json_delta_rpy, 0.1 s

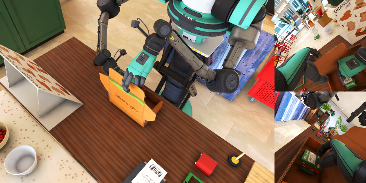R 453 -17 966, 2 43 -90, 4 90 43, 8, tips 15 34 124, 24 57 126, 7 57 126, -10 40 66, -22 39 59. L 499 15 1138, -1 0 -100, -100 3 0, 78, tips 15 0 124, 24 -93 126, 6 -93 125, -10 -40 66, -21 -39 59. Base. Camera 913 310 1750, -50 -34 -80, -63 78 6

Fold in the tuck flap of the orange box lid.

{"right": {"position": {"x": 0.6, "y": 0.8, "z": -7.4}, "grip": 0.00, "thumb": {"thumb_x": 0.0, "thumb_y": 1.6, "thumb_z": 0.0}, "index": {"index_x": 0.0, "index_y": -5.6, "index_z": 0.0}, "middle": {"middle_x": 0.0, "middle_y": -4.5, "middle_z": 0.0}}}
